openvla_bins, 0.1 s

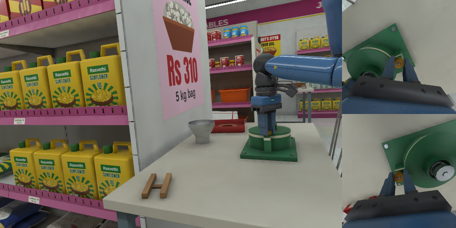R 409 26 989, 9 99 15, -50 17 -85, 25. L 330 58 825, 9 99 15, -88 15 -44, 25. Base. Camera 1140, -9 -99 -14

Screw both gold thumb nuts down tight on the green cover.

128 128 128 132 170 134 38 128 128 128 132 171 134 38 128 128 128
